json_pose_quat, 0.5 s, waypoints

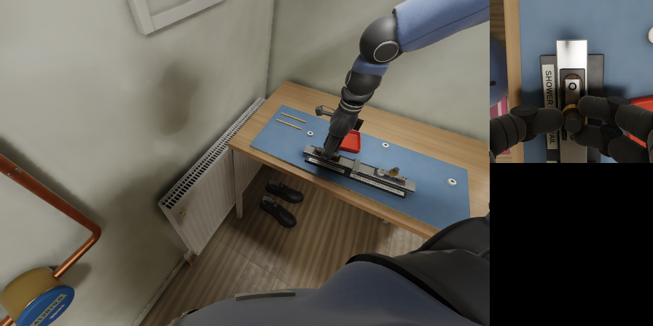R 527 -422 69, 0 0 -100, 68 -73 0, 11, tips 0 -19 158, 15 16 160, -15 13 160. Base. Camera 139 -15 607, 60 -17 -78, -26 -96 1
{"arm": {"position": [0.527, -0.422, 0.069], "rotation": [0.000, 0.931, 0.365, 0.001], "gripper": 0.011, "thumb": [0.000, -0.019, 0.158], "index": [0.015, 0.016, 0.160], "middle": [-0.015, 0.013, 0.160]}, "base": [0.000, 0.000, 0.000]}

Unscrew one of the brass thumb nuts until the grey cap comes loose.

{"arm": {"position": [0.527, -0.423, 0.068], "rotation": [-0.001, 0.912, 0.411, -0.001], "gripper": 0.030, "thumb": [0.000, -0.028, 0.159], "index": [0.015, 0.025, 0.160], "middle": [-0.015, 0.025, 0.160]}}
